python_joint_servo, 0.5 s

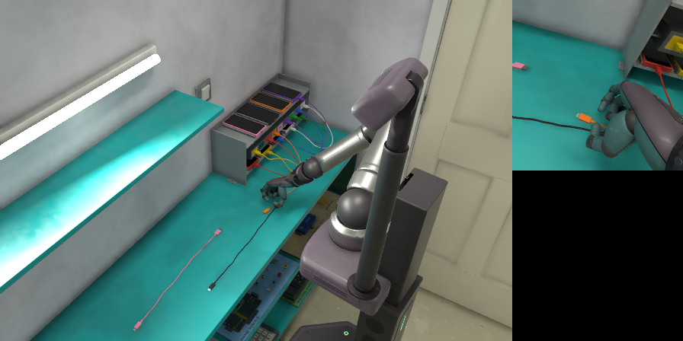R joints 81 69 48 116 40 -1 -89, 452 -130 830, 3 39 -92, 100 -6 0, 10, tips 17 29 106, 18 65 107, 6 44 74, -10 40 66, -21 39 59. Torso joints 726. Base. Camera -342 1022 2165, 46 -61 -64, -79 -61 1
arm.servo_j([1.408, 1.203, 0.835, 2.027, 0.694, -0.026, -1.560])
arm.gripper.move(0.010)
arm.move_thumb(0.017, 0.029, 0.106)
arm.move_index(0.018, 0.065, 0.107)
arm.move_middle(0.006, 0.044, 0.074)
arm.move_ring(-0.010, 0.040, 0.066)
arm.move_little(-0.021, 0.039, 0.059)
torso.move(0.726)
base.move(0.000, 0.000, 0.000)

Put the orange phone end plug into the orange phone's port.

arm.servo_j([1.407, 1.372, 0.866, 2.001, 0.648, -0.154, -1.605])
arm.gripper.move(0.009)
arm.move_thumb(0.017, 0.029, 0.107)
arm.move_index(0.018, 0.064, 0.108)
arm.move_little(-0.021, 0.039, 0.060)
